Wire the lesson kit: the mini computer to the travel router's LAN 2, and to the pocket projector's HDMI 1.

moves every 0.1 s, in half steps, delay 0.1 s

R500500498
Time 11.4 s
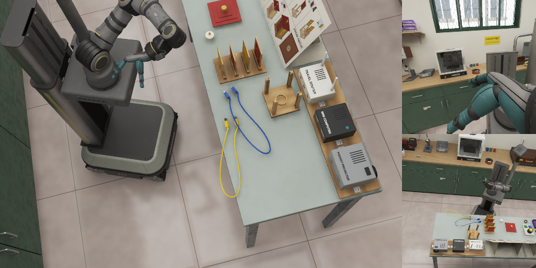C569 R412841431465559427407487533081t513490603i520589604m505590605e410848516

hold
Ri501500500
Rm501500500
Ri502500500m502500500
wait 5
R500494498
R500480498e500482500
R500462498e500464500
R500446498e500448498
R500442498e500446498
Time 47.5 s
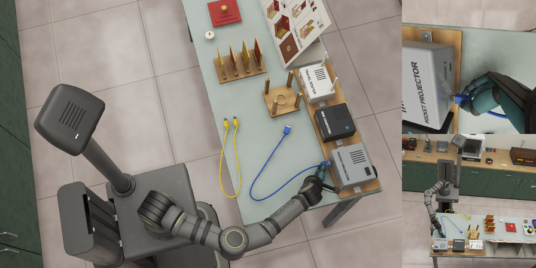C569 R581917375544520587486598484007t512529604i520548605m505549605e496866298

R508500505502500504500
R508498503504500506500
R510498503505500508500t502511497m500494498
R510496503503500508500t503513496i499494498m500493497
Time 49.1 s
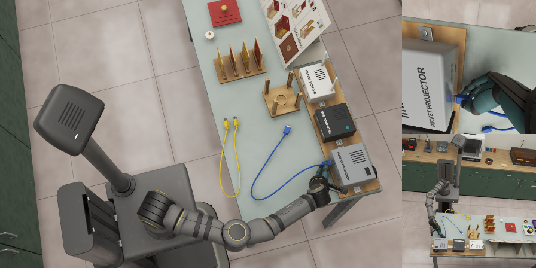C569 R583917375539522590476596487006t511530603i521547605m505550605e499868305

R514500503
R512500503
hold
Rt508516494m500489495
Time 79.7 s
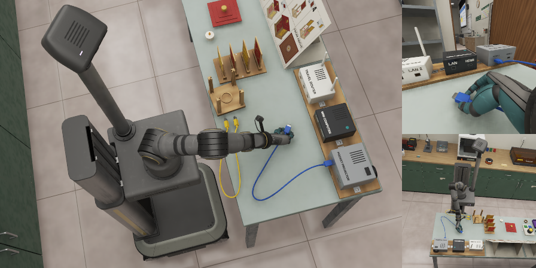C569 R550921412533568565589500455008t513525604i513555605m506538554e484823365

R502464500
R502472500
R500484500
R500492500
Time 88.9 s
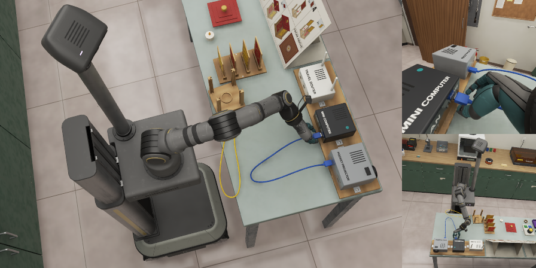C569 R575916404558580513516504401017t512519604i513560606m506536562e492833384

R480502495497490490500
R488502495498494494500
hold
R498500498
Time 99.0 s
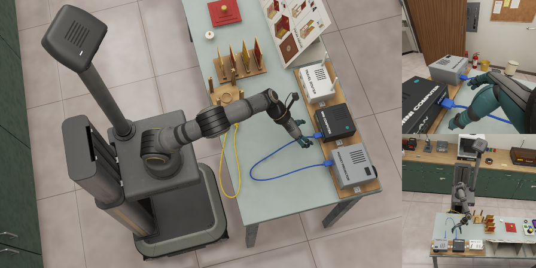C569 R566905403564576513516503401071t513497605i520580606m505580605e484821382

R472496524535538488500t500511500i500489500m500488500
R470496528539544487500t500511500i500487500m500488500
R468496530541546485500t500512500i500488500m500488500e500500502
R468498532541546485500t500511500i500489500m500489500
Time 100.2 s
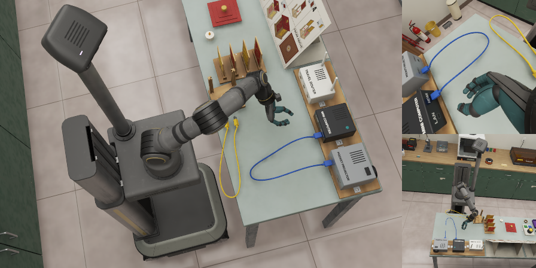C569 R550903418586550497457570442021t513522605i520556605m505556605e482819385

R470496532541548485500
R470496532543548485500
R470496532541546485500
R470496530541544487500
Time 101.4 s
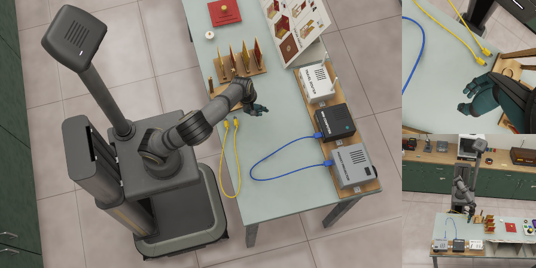C569 R527903425578563497438577512021t513522605i520556605m505556605e471809373

R436506471521450540500
R438506472521450540500
R438508472521450538500
R438508474521450538500
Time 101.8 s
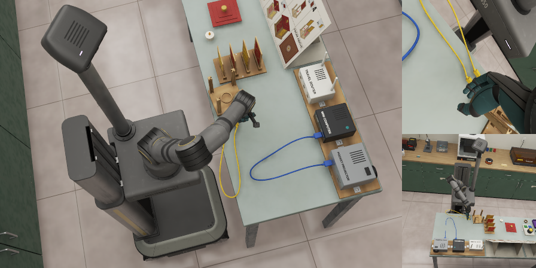C569 R513905421553579530418557496021t513522605i520556605m505556605e471814355

R438508474521450538500
R440508474521452538500
R446510476520454535500
R451510481516460531500
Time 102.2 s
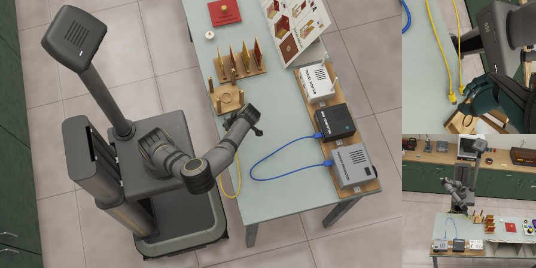C569 R500906416521582553411539476021t513522605i520556605m505556605e473825341

R463508485512468525500
R475506490509478517500
R486502495
hold
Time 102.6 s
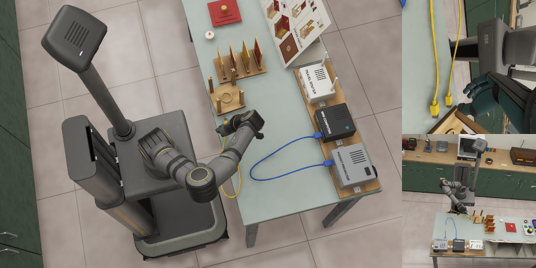C569 R493907414499579561412528461021t513522605i520556605m505556605e475833337

hold
hold
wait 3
R500506504
R497516510498498502500
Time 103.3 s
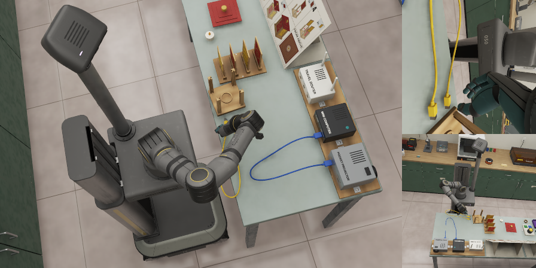C569 R493907414498579561412528461021t513522605i520556605m505556605e475833337

R493528518
R490538523496498502500
R490542525
R494542522498498500500
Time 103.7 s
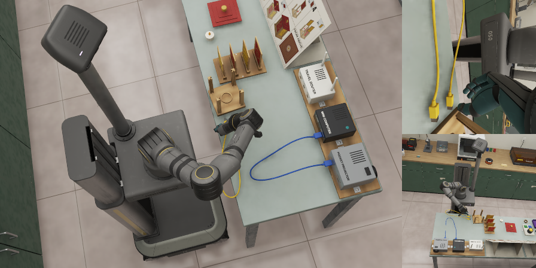C569 R491913417497580559412526460021t513522605i520556605m505556605e478835339

R499536514
R506530506
R510524501
R510520499
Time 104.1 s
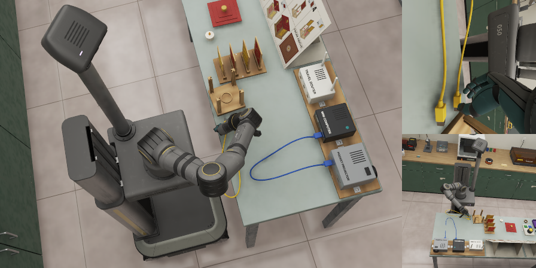C569 R491919420496581559413526459021t513522605i520556605m505556605e483838342

R508516499
R506510500
hold
R504504500
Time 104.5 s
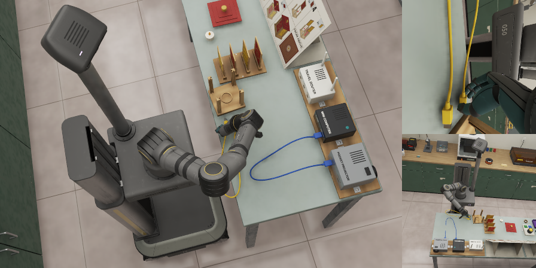C569 R492922420496580559413526459021t513522605i519555605m505556605e484840343

Ri501502501
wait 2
Ri502503501
hold
Ri502504501
hold
Rt500504500i501499501m500497500
Rt500506500i501496500m500495500
R506506502t500506500i501495500m500495500
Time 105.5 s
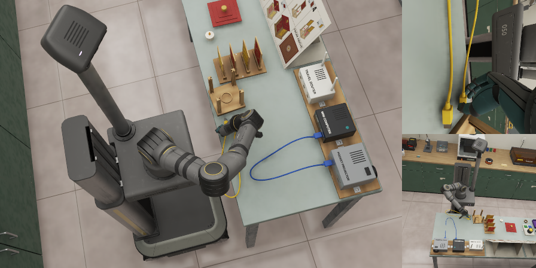C569 R492922420496581559413526459017t513524605i520553605m505554605e484840343

Rt500506500i500495500m500495500
Rt500501499i500502500m500495500
Rm500495500
R504504502t501507498i500499500m500499499
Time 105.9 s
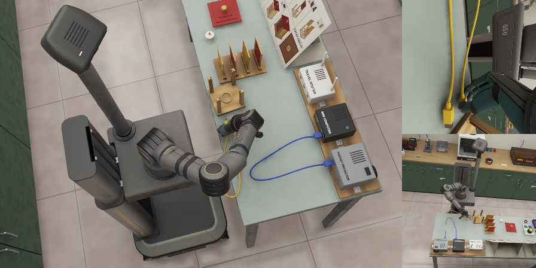C569 R493922420496581559413526459011t512526605i520549605m505549606e484840343

Rt501514496i500495499m500498498
Rt501520494i499493498m500495496
Rt502520494i499492498m500493497
hold
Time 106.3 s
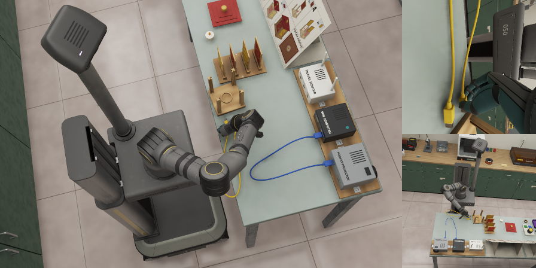C569 R493922420496581559413526459008t512528605i519548605m506549605e485840343

R502498500i499493498m499493497
R502492500
R502480500
R500468500t502515495
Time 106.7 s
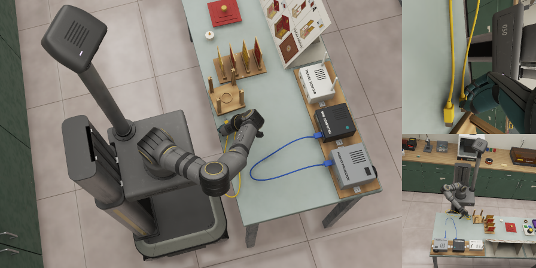C569 R493922420496581559413526459008t512528605i520549605m505549605e484840343

R500460500t502513496i499493498m500495498
R500460500
R500468500i499492497
R500478500i498492497
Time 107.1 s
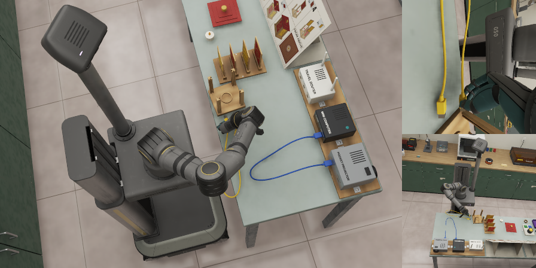C569 R493915420497581559413526459008t512529605i520550606m505549605e482837343

R500488500
hold
hold
hold
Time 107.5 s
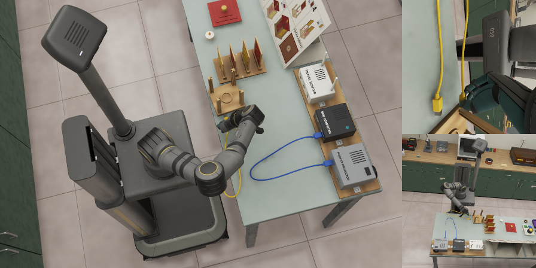C569 R493913420496581559413526459008t512529605i520550606m505549605e481836342

R506496500500506498500
R512492501498514494500
R524486504499528488500
R536484505497540484500e475484482
R549482509495550480500e477488482
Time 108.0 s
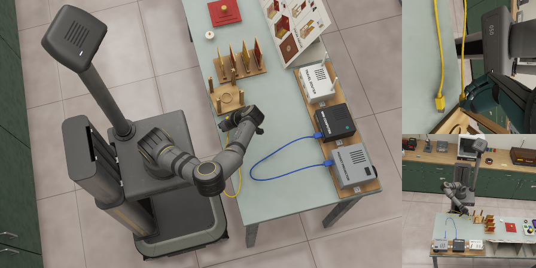C569 R495912420504581559411529466008t512529605i520550606m505549605e480834342

R561484512493558479500e484480499
R575488517491560479500
R583494522487562481500
R586500526485560479500
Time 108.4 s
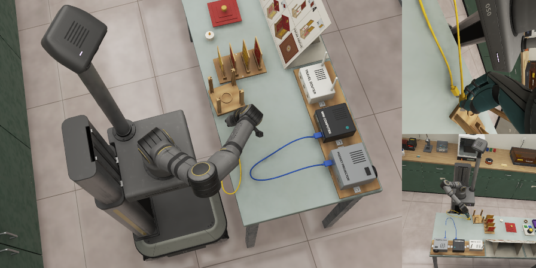C569 R506909422533581549408540496008t512529605i520550606m505549605e477830341

R586504532484558477500t502513496i498491497m500495498
R586506538484554469500t502515495i498490496m500494497
R583506542482552465500t503517494i498489496m499493497
R579508546483548461500
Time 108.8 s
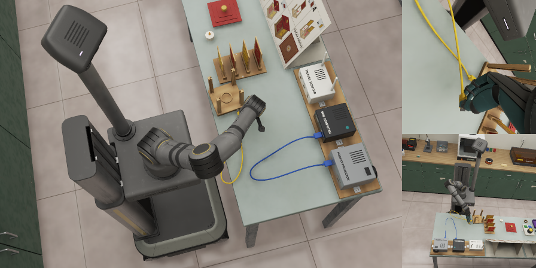C569 R521909426555579528417551520008t512529605i520550606m505549605e479822354

R577510548481548459500
R573512547479546458500m500494497
R571514547477546460500
R567518545475546462500
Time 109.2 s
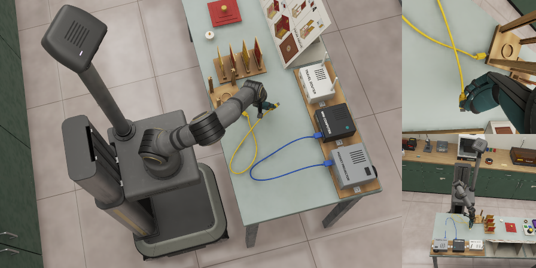C569 R536911434577564499440572536007t512529605i520549606m505548605e480816378

R563520543472544464500
R554520534476538468500
R546516527480530475500
R533512514487520485500
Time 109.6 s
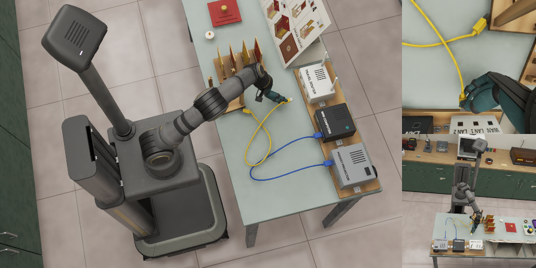C569 R549914442585540465472589536007t512529605i520549606m505548605e483824399

R522506508493510491500
hold
Rt502511496i499491496m500496498
R500500498
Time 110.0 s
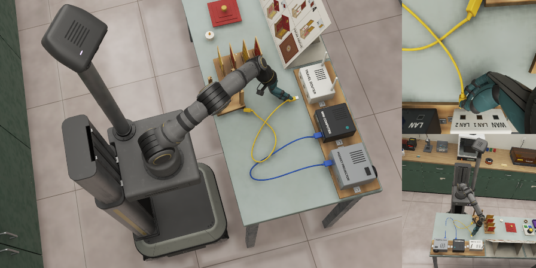C569 R554915444584532456482593533007t512529605i520549606m505548605e485830406

Ri498492497m500496499
Rt502513496m500497499
hold
hold
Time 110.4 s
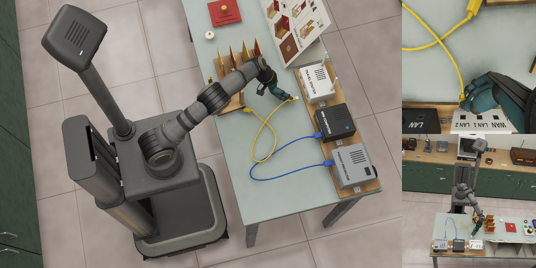C569 R554915444584532456482593533008t512528605i520549605m505548605e485830406

hold
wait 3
R508500499500500498500
R516502501500500496500
R528506504
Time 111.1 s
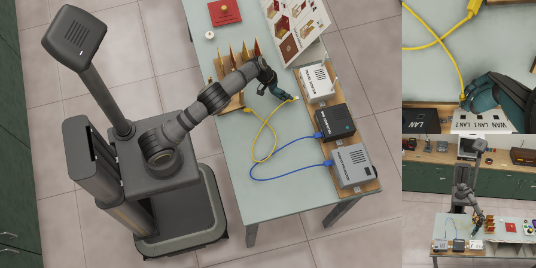C569 R555915444584531456483593532008t512529605i520549605m505548605e485830406

R532506506502500494500
R528506504
R520502503
hold
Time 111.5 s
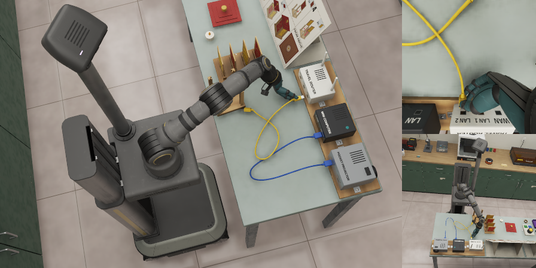C569 R560916445585529456485593533008t512529605i520549605m505548605e486834407

hold
R500498498
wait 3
R504500500
R506500500502498500500
R508500501
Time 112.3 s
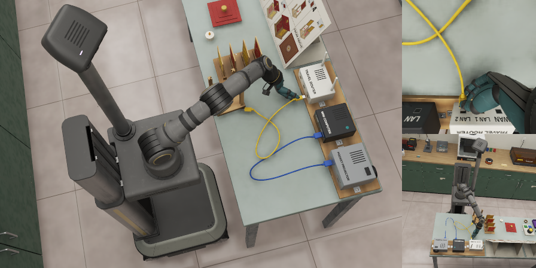C569 R561916445585529456485593533008t512529605i520549605m505548605e486835407

R508500501t503512497i499491497
R508502501502500500500
R508502501
R508502501
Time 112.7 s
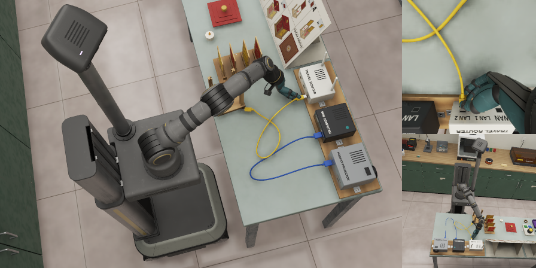C569 R562917446585530457485593534008t512528605i521549605m505548605e487836407

R510500501
R508500501
R508498501
Rt503513496
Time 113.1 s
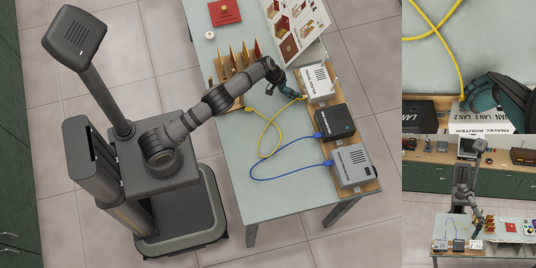C569 R564917446585530457485593535008t512528605i521548605m505548605e488837407

Rt503515495i497491496m500496499
Rt503517494i497490495m500495498
Ri497489495
hold
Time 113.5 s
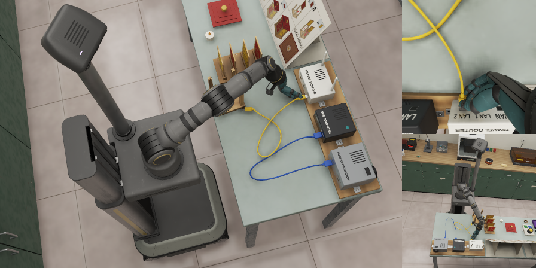C569 R564917446585530457485593535007t513529605i520549605m506548605e488837407

hold
R506498498496498502500t503524490i497485494m499491496
R508496499494498506500t504528487i497483493m499489495
R512494501494502506500t504529486i497482492m499488494
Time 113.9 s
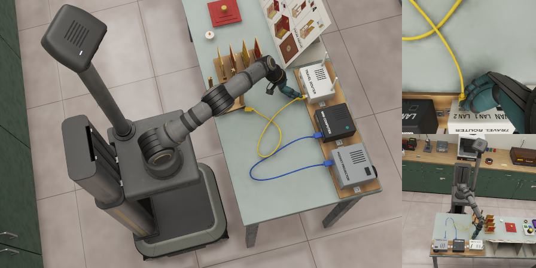C569 R564917446585530457484593533007t513529605i520549605m506548605e488838407

R512494501496508504500
R512498501498502502500t504528487
R512498497500496500500
R514496497500498500500
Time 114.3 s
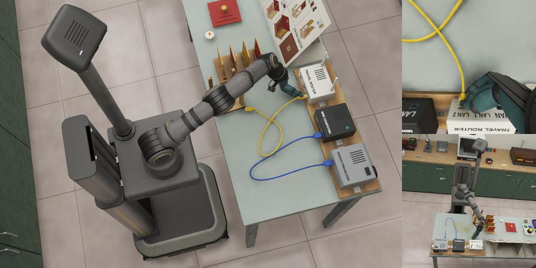C569 R565916447583531455482593531007t513530605i516549605m506548605e488841409

R516496499500504500500
R518496499500502500500
R518496497500496498500t502528487i501481491
R522496498502498498500
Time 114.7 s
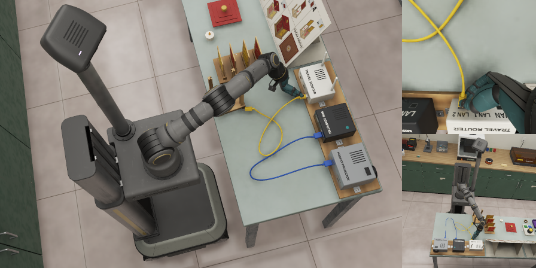C569 R565916447583532455481593531007t514530605i516549605m506548605e489842409

R524496500502504498500
R524498500
R524498498500500498500t502529485i499484494m498486493
R522498498500496498500
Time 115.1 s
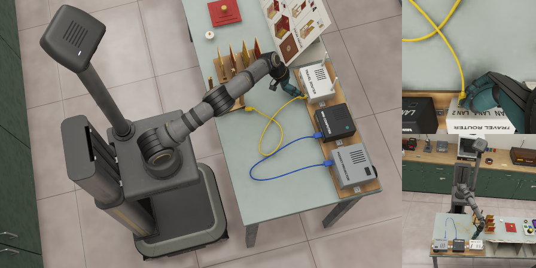C569 R566916448583532454482593531007t515530605i518550605m507549605e489843409

R522496498
R519498493
R519498491
R519500491
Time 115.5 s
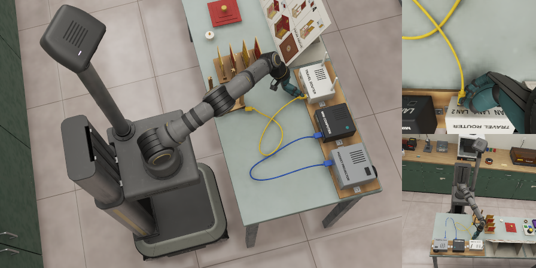C569 R566916448583532455481593531006t517532604i520552606m509550606e489843409

R519500493
R515502493500500494500
R509502493503500490500
R503502490
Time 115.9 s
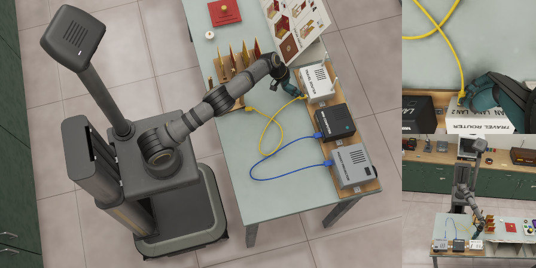C569 R566916448584531455482593531006t517532604i520552606m509550606e489843409

R501500490
R501500490
R501500492
hold
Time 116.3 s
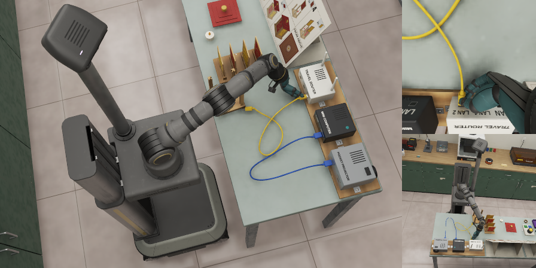C569 R566916447585529456485593532006t516532604i520551606m508550606e488840409

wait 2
R504496496498496504500
R506494498495494510500
R510494501495500510500
R512494501498506506500
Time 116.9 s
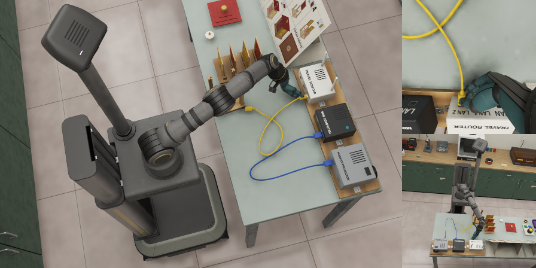C569 R566916447585531457482593531006t516532604i520551606m508550606e488840408

R512496501498502502500
R514496497500496500500
R516496499500498500500
R518496499500504498500
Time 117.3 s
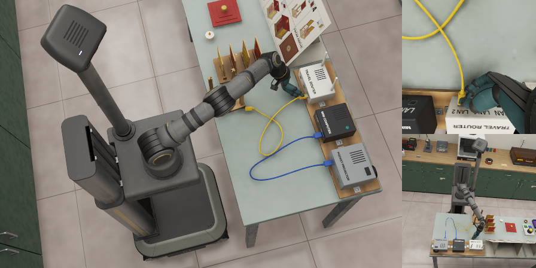C569 R566916448583533455479593530006t517532604i520551606m509550606e489843409

R520498499500500498500
R522498498500494498500
R524496498500494498500
R526496500500500498500
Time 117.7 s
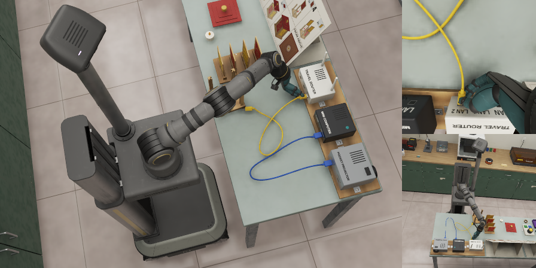C569 R567916448583533456479593530006t518533604i520552606m509550606e489844409

hold
R518494501
R518496499
R518496497
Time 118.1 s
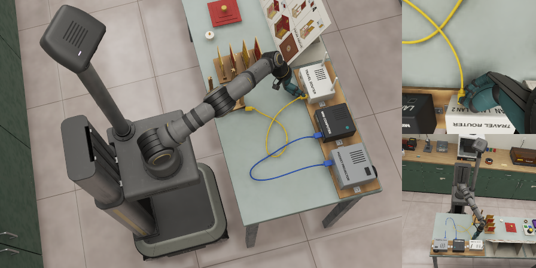C569 R568916448583533455478593530006t518533603i521552607m509551606e489845410

R518498497
hold
R514500499501500492500
R508500497503500490500
R504500496
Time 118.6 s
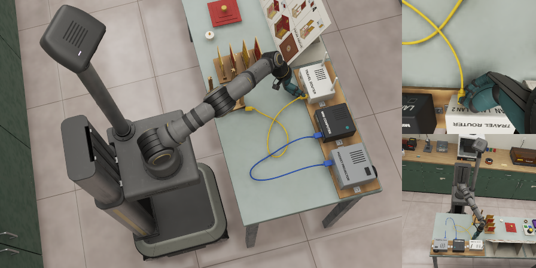C569 R568916448583533455479593530006t518533603i521552607m509551606e489845410

R502500494
R502500496
R502500496500500498500
hold
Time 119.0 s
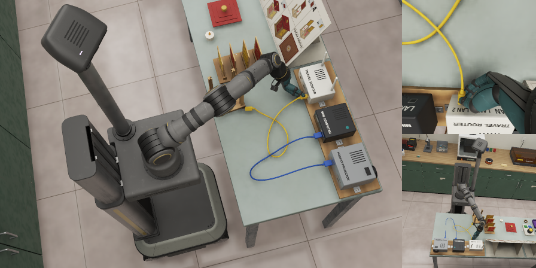C569 R567916448584531456482593531006t517533603i520552607m508551606e489842409

hold
hold
R500498496
R498500498
Rt500523489i497483493m496486492
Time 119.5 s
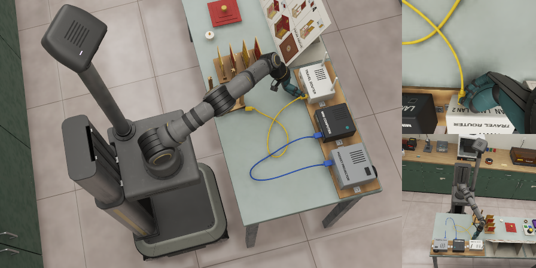C569 R567916448585530456483594531006t517533603i520552607m508551606e489842409

Rt499518492i498486494m496489494
Rt500519492i498486495m497489494
R500498500t501522490i497485494m499487493
Rt501520491i497487495m500489494
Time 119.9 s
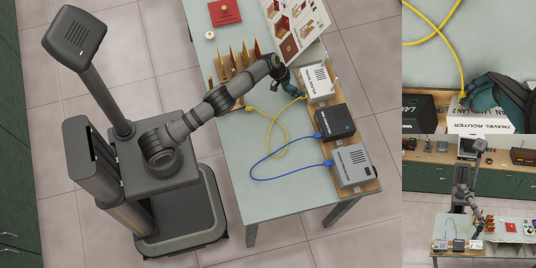C569 R567916448584530456483594531006t516532604i521552606m505550606e489842409

hold
Rt500520492m499489495
Rt500515494i498490496m499492496
Rt500505498i499496499m500497499
Rt500499500i500501500m500501500
R500498500t500499500i500501500m500501500
R500496504t500498500i500501500m500502500
R495496512t500498500i500502500m500503500
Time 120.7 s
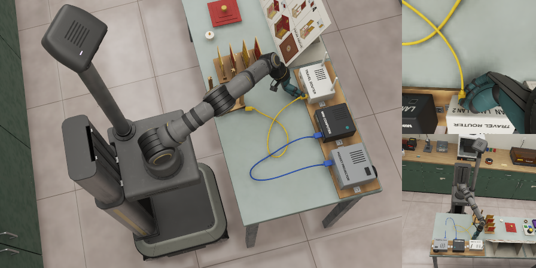C569 R567916448585530456483594531010t517530604i520554606m506551606e489842409

R489494519t500496500i500503500m500505500
R480488527i500503499
R474480532t499497500i500501499m500502499
R468464532t498498500i500499499m499500499
